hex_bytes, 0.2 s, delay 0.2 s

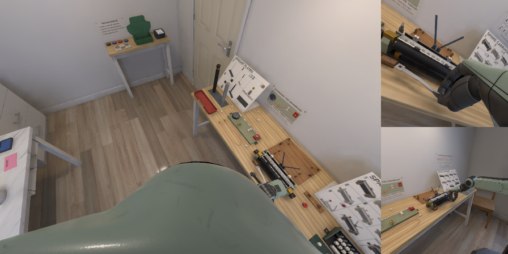R 473 942 164, 10 99 3, 96 -11 25, 0, tips 20 47 148, 30 66 150, 9 65 149, -14 50 70. Base. Camera 1001, 0 84 54, 100 0 0

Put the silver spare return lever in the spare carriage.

8FE7ED63A8077F19B7FFF800800800800800800800800800800800800800800800
